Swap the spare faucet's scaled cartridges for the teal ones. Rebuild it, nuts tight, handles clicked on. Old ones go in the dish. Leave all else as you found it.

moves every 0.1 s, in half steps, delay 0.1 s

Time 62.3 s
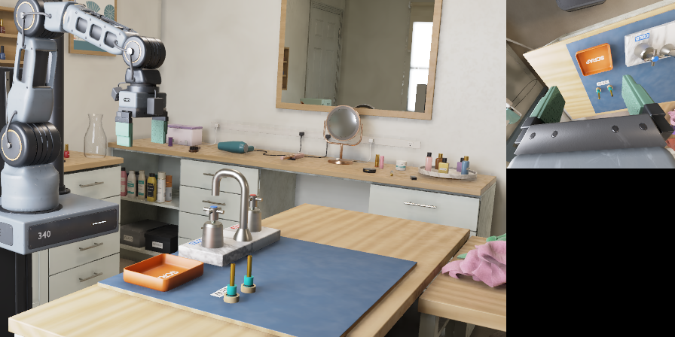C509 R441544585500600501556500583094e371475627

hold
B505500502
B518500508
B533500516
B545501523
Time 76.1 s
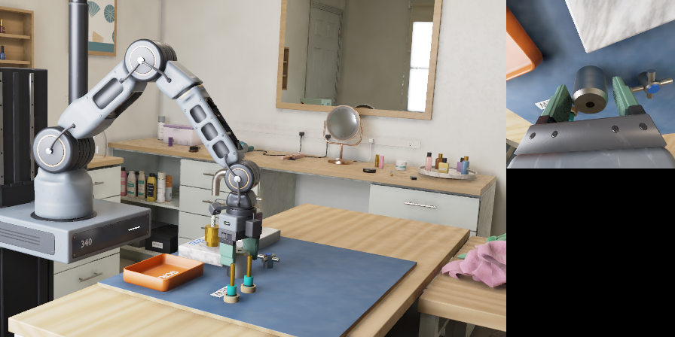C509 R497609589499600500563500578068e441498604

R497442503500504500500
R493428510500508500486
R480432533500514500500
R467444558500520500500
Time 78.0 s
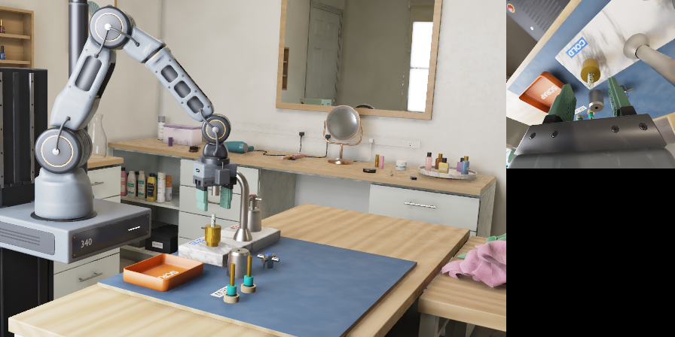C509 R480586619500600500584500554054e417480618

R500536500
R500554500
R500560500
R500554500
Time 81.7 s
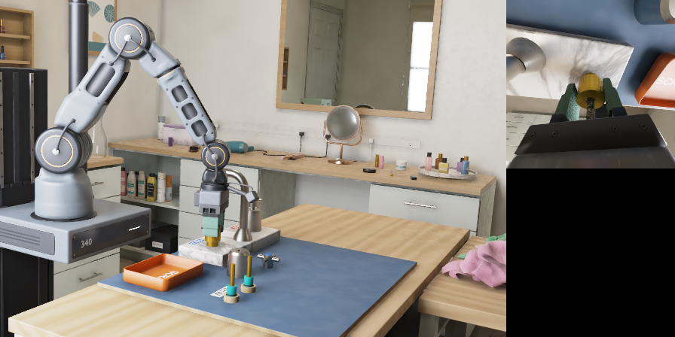C509 R480602619500600500484500401039e428486618

hold
hold
R498500501500500500510
R498500501500506500508
R498500501500544500500
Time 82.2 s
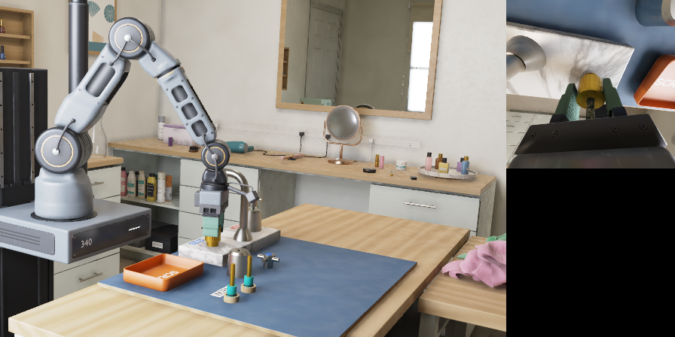C509 R480602619500600500484500401039e428486618

R498500501500584500500
R501500502499604498500
R500500500499608498500
R500500500500608500500
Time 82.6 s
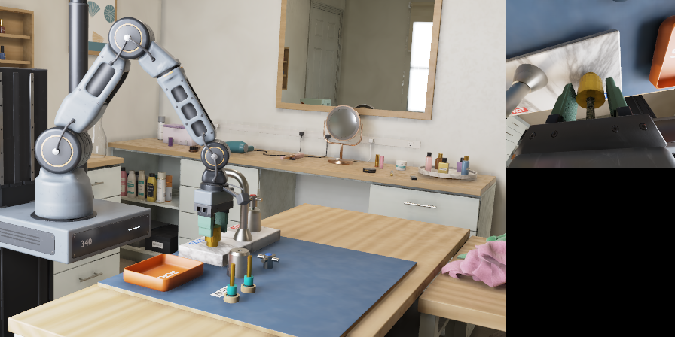C509 R480602619500600500431500428047e428486618

R500498500500606500500
R500500500500606500500
R500500500502606499500
R500500500502606499500
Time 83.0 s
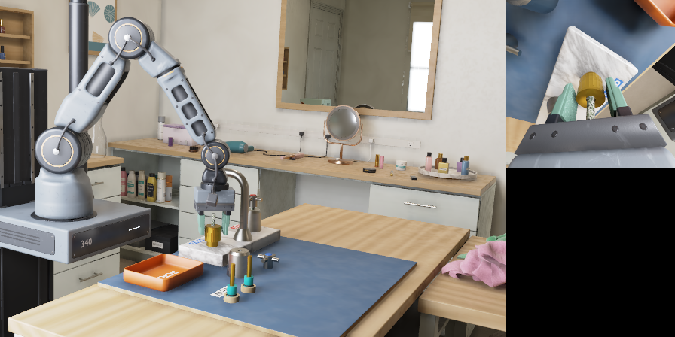C509 R480602619500600500400500500047e428486618

R499500498500606500500
R500500500500604500500
R500500500500606500500
R500500500500606500500
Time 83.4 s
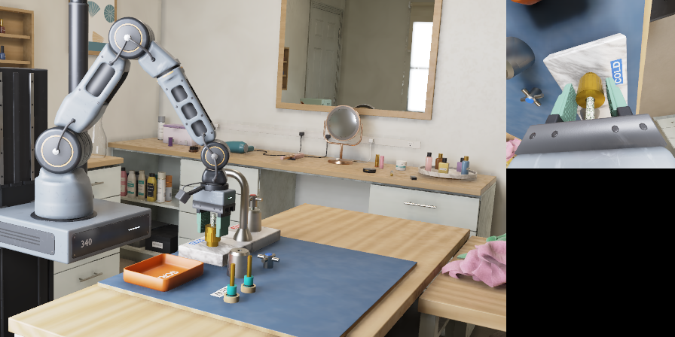C509 R480602619500600500430500571047e428486618

R500500500502606499500
R500500500502606499500
R500500500500606500500
R500500500500606500500
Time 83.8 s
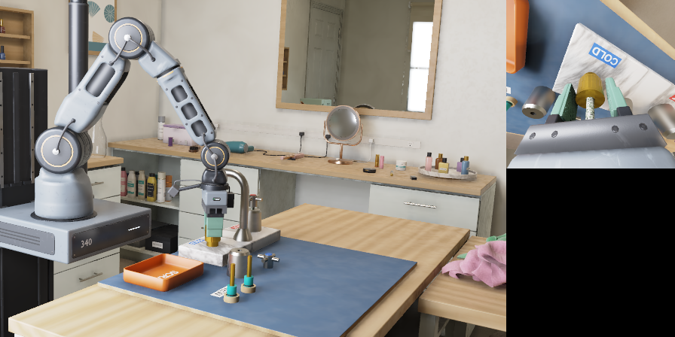C509 R480602619500600500501500600047e428486618

R500500500500606500500
R499500498500608500500
R500500500502598499460
R500500500502562499460
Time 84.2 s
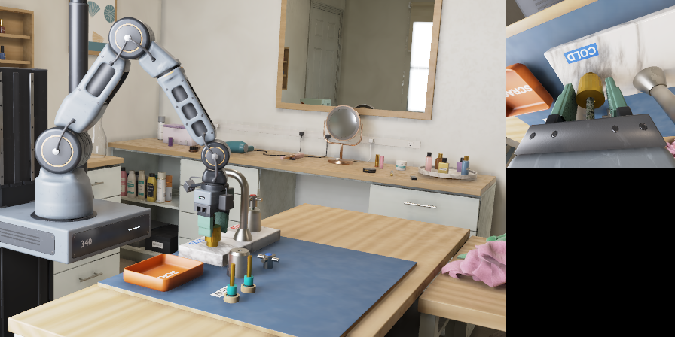C509 R480602619500600500572500570047e428486618

R500498500500516500460
R500498500500460500500
R500500500500416500500
R500500500500398500460
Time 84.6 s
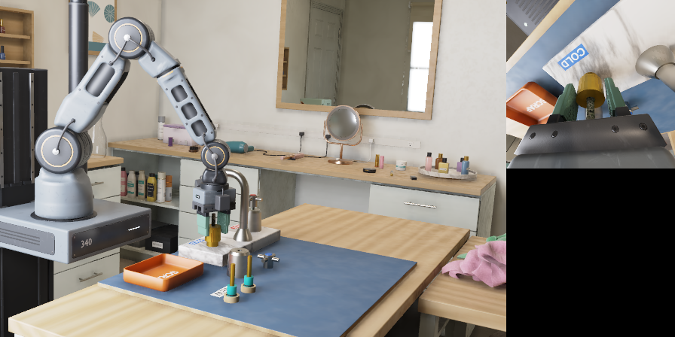C509 R480602619500600500570500572040e428486618

R502500499498394501500
R502500499498394501500
R502500499500394500500
R502500499500394500500
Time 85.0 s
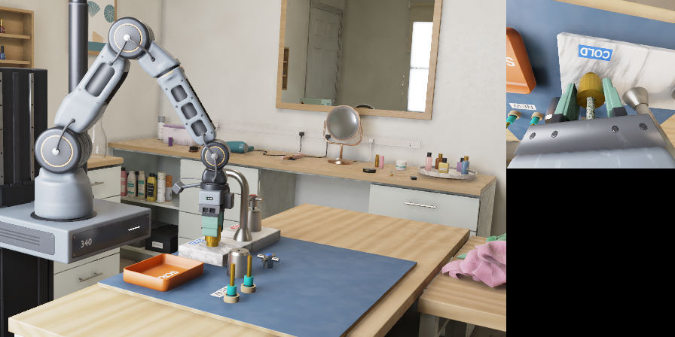C509 R480602619500600500498500600039e428486618

R502500499500394500500
R502500499500394500500
R502500501499394498500
R502500501499394498500
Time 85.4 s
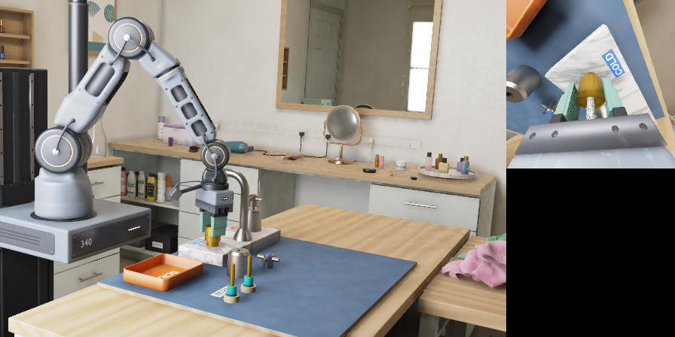C509 R480602618500600500428499569039e428486618

R502500501500392500500
R502500501499392498500
R501500502499394498500
R501500502499394498500
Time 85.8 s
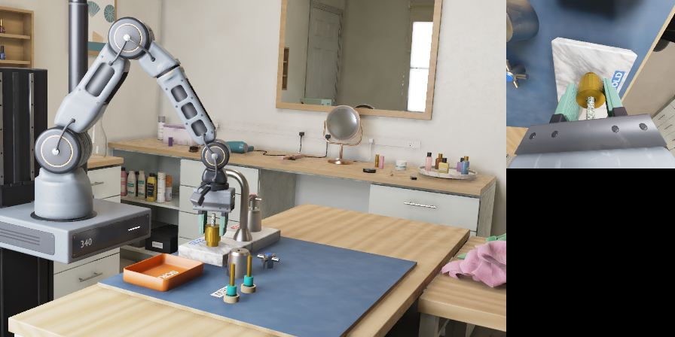C509 R480602618500600500400500496039e428486618

R501500502499394498500
R501500502499394498500
R500500500499394498500
R500500500500394500500
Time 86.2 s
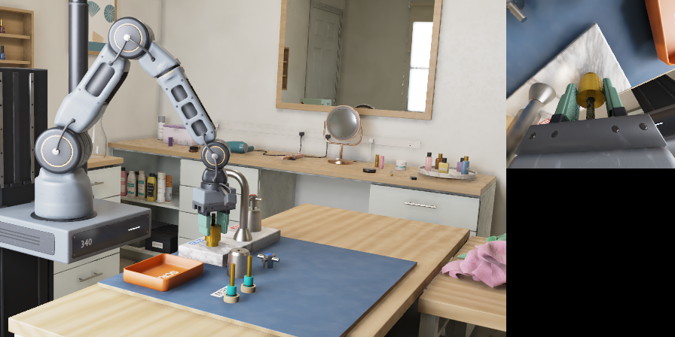C509 R480602618500600500433500426039e428486618

R500500500500400500500
R500500500500436500500
hold
hold
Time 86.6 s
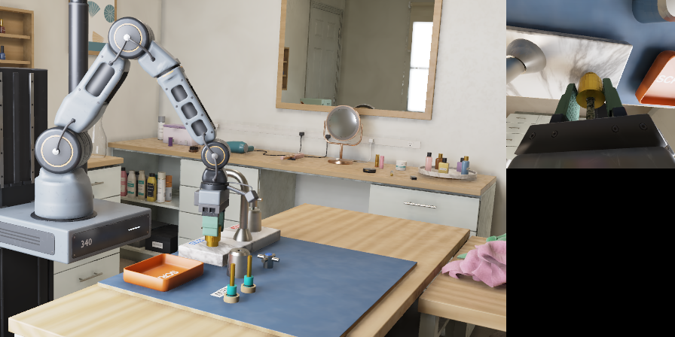C509 R480602619500600500483500401039e428486618

hold
R500500500500498500510
R500500500500506500508
R500500500500546500500
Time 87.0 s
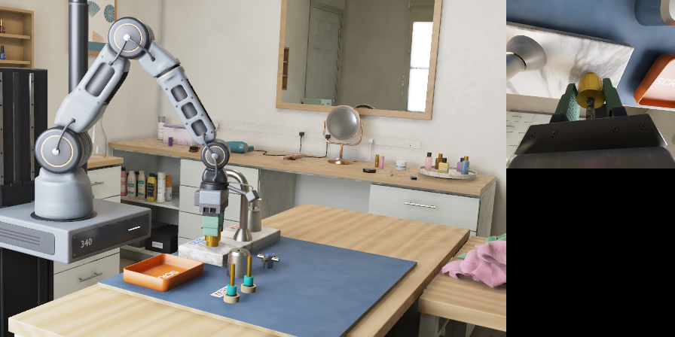C509 R480602619500600500482500402042e428486618

R500500500500588500500
R500500500500606500500
R500500500500610500500
R500500500500612500500
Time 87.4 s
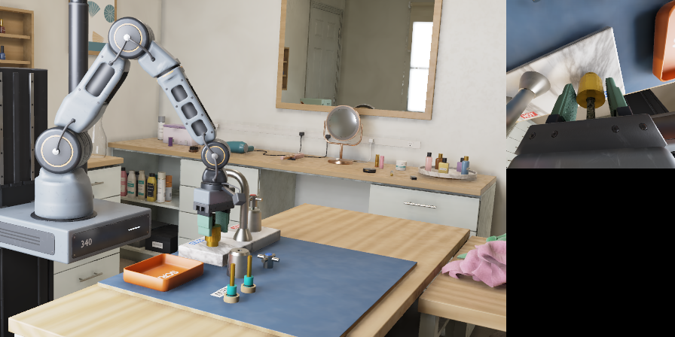C509 R480602619500600500421500438047e428486618

R500500500500612500500
R500500500500612500500
R500500500500612500500
R500500500500612500500
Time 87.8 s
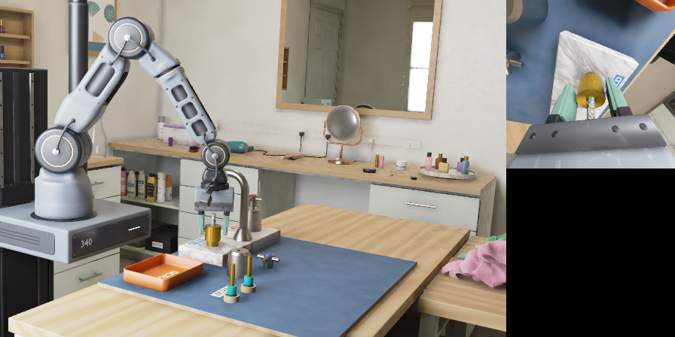C509 R480602619500600500402500517047e428486618

R500500500500610500500
R500500500500610500500
R500500500500612500500
R500500500500612500500
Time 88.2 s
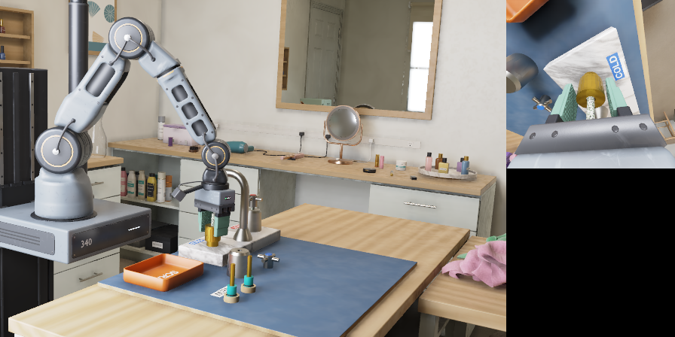C509 R480602619499600500447500585047e428486618

R500500500499612498500
R500500500499612498500
R500500500502612499500
R500500500502610499500
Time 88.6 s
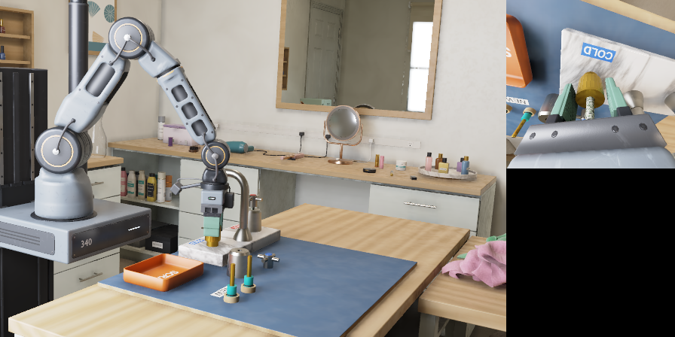C509 R480602619500600500527500596047e428486618

R500500500500604500460
R500500500500566500460
R500500500500518500460
R499500498500458500500
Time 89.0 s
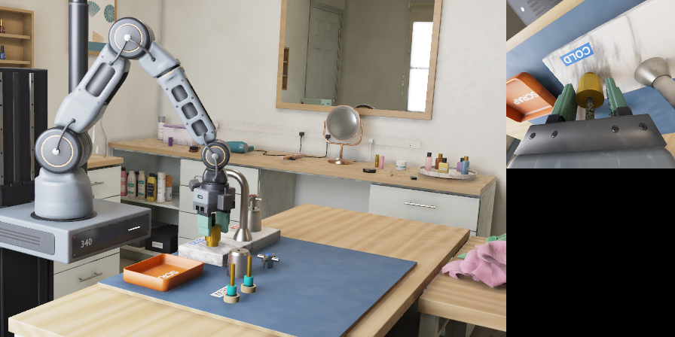C509 R480602619500600500569500573047e428486618

R500500500500412500500
R500498500500392500460
R500498500500388500500
R500498500500388500500
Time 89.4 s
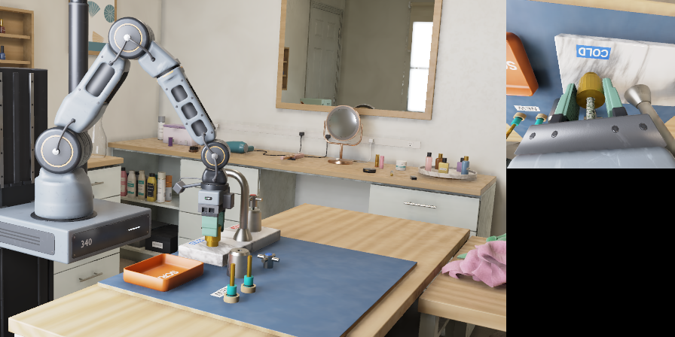C509 R480602619500600500502500600039e428486618

R500498500500390500500
R500498500500390500500
R500498500498388501500
R500498500498388501500
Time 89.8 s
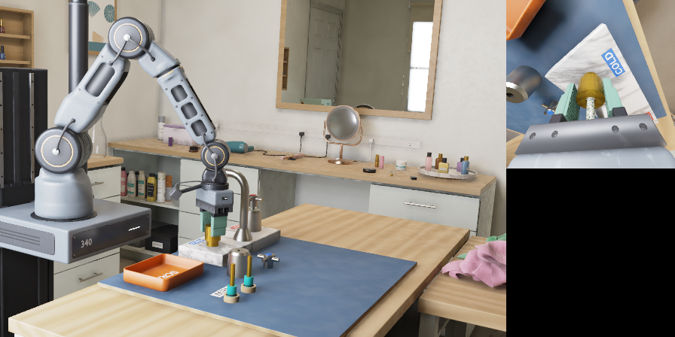C509 R480602619500600500428500569039e428486618

R500498500498388501500
R500498500500388500500
R500498500500386500500
R500498500500390500500
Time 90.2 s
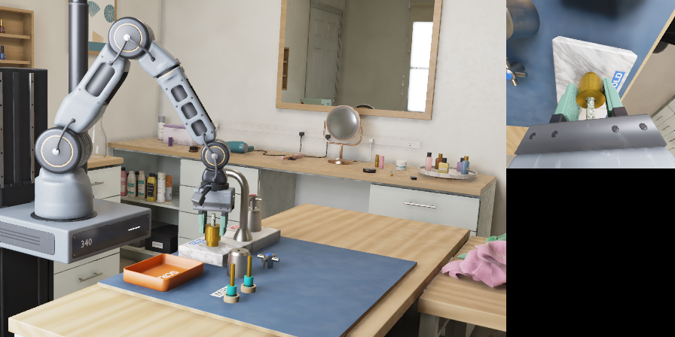C509 R480602619500600500400500493039e428486618

R500498500500388500500
R502498499500388500500
R502498499500388500500
R502498499499390498500
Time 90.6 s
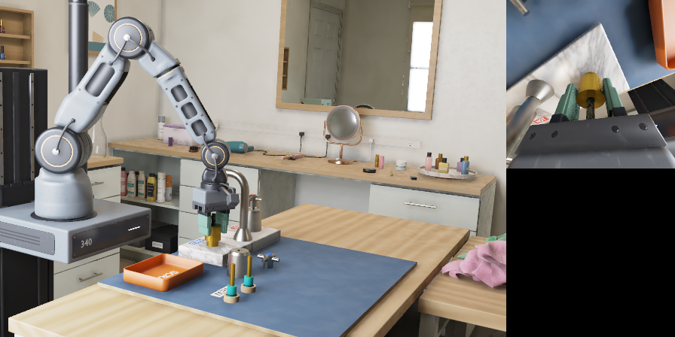C509 R480602619500600500438500421039e428486618

R502498499499396498510
R502498499500432500508
R500498500500482500500
R502498499499542498500
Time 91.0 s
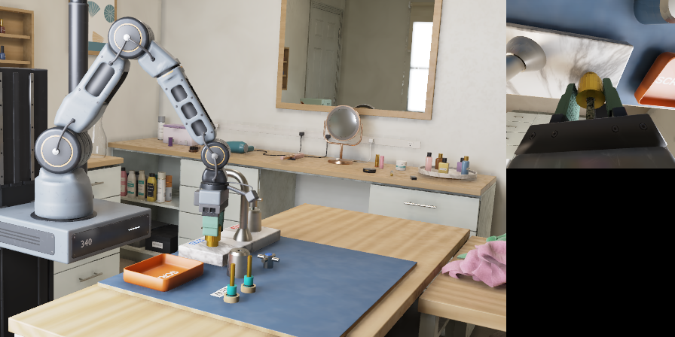C509 R480602619500600500482500402041e428486618

R500500500500588500500
R498502501500608500500
R500500500500612500500
R500500500500610500500
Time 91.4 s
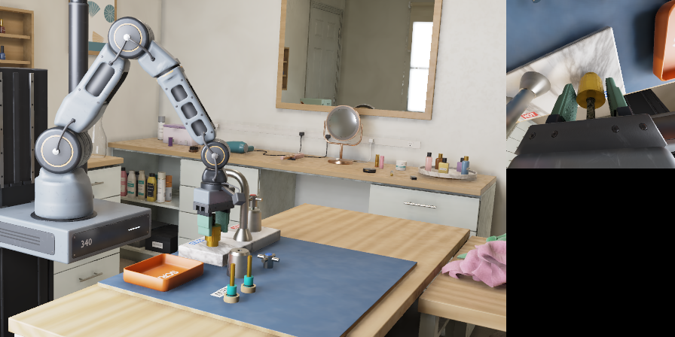C509 R480602619500600500421500439047e427485618

R500500500500612500500
R500500500500612500500
R500500500500612500500
R500500500502612499500
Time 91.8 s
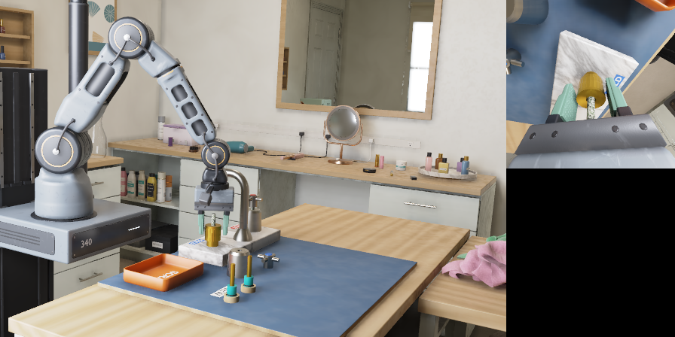C509 R480602619500600500402500518047e428486618

R500500500502610499500
R500500500500612500500
R500500500500610500500
R500500500500612500500
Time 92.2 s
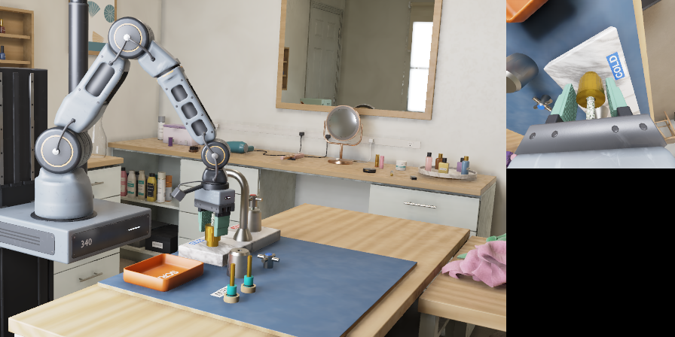C509 R480602619500600500447500584047e428486618

R499500498500612500500
R500500500500612500500
R500500500502610499500
R500500500502610499500
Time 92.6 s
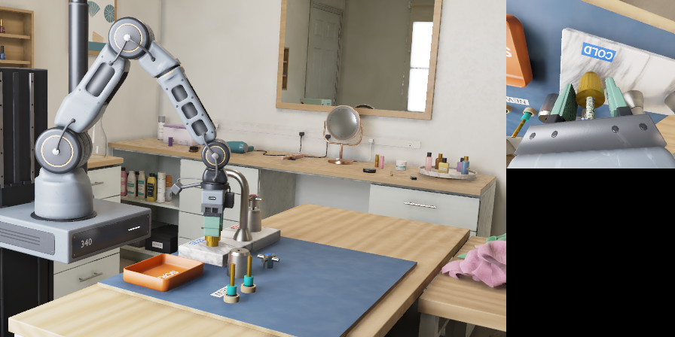C509 R480602619500600500527500596047e428486618

R500500500500604500460
R500500500500566500460
R500498500500518500460
R500498500500458500500
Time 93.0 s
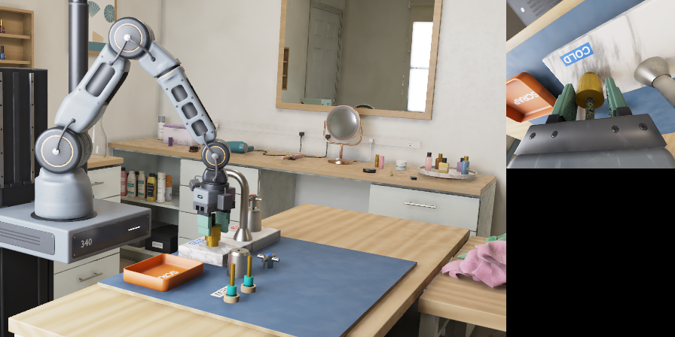C509 R480602619500600500569500573040e428486618

R500498500500412500460
R500498500500390500500
R500498500500386500500
R500498500500388500500
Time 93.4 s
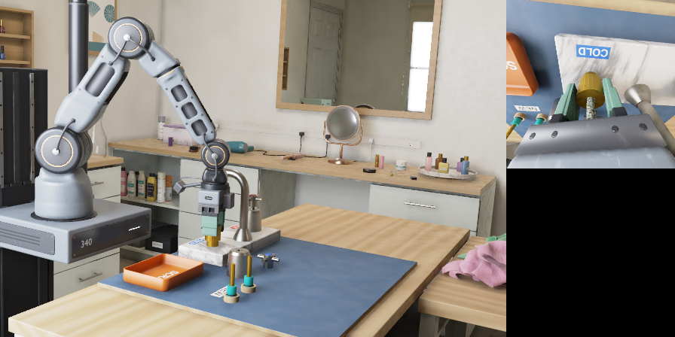C509 R480602619500600500502500600039e428486618

R500498500500390500500
R500498500500388500500
R500498500500388500500
R500498500500388500500
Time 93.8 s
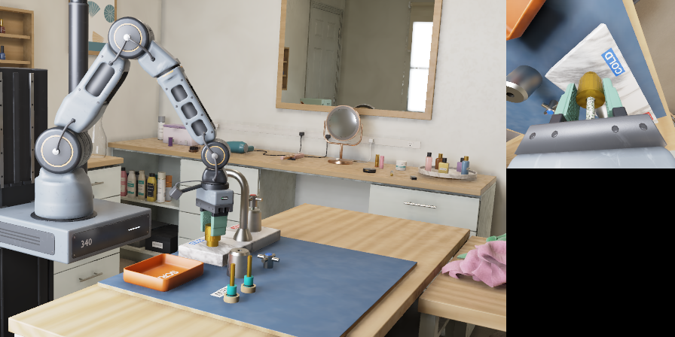C509 R480602619500600500428500569039e428486618

R500498500498388501500
R500498500498388501500
R500498500500388500500
R500498500500388500500
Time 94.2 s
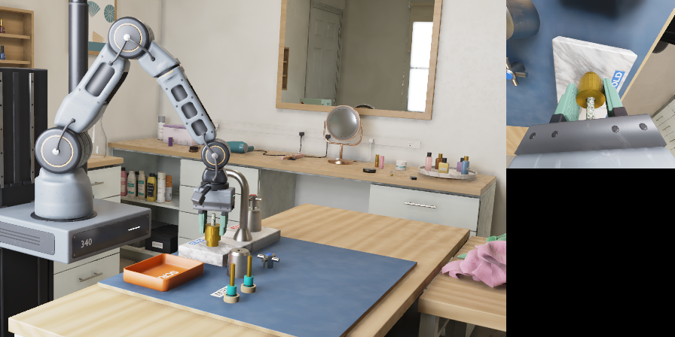C509 R480601619500600500400500493039e427486618

R502498499500386500500
R502498499500388500500
R502498499500388500500
R502498499500388500500
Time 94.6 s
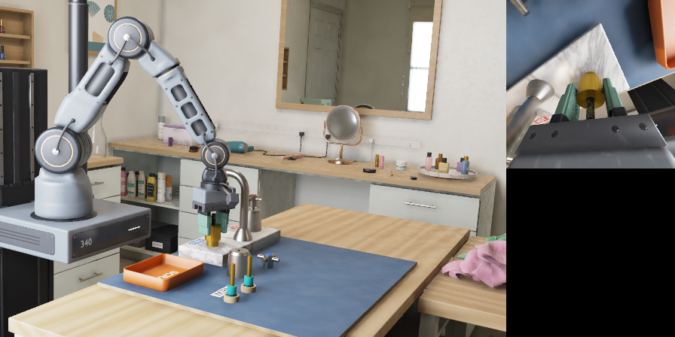C509 R480601619500600500439500421039e427485618

R502498499500396500500
R502498499500434500500
hold
hold
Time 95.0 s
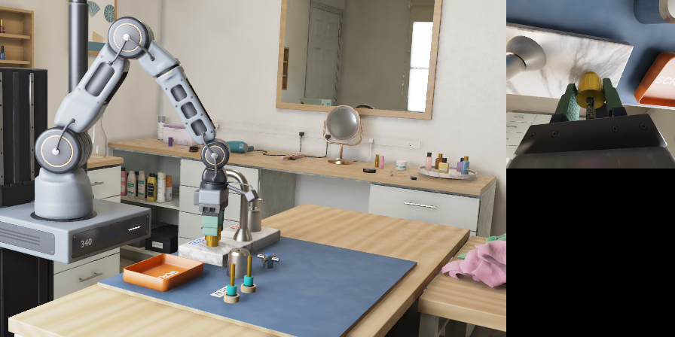C509 R480601619500600500484500401039e427485618

hold
R502498499499500498510
R502498499499506498508
R502498499500546500500
R502498499500588500500
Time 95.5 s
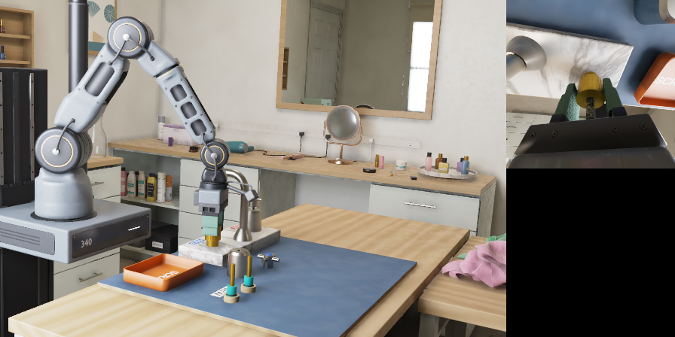C509 R480601619500600500471500404041e427485618

R500500500500608500500
R498500501500614500500
R500500500500614500500
R500500500500612500500
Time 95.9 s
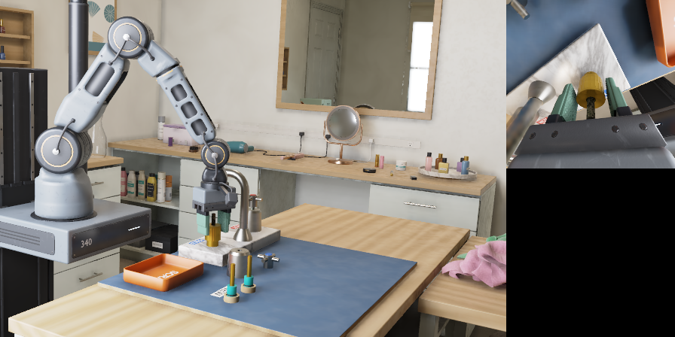C509 R480601619500600500410500456047e427485618

R500500500500610500500
R500500500502612499500
R500500500502612499500
R500500500500612500500
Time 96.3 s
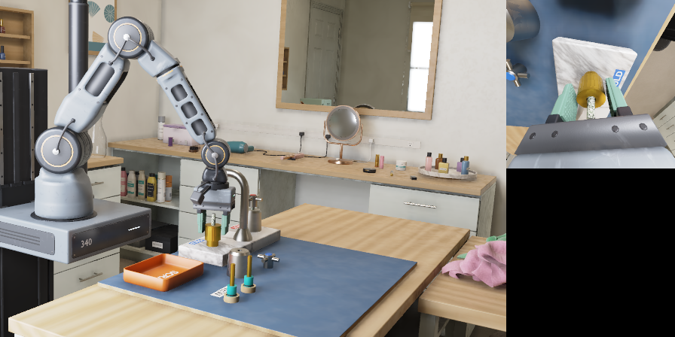C509 R480601619500600500407500538047e427485618

R500500500500610500500
R500500500500612500500
R499500498500612500500
R500500500502610499500
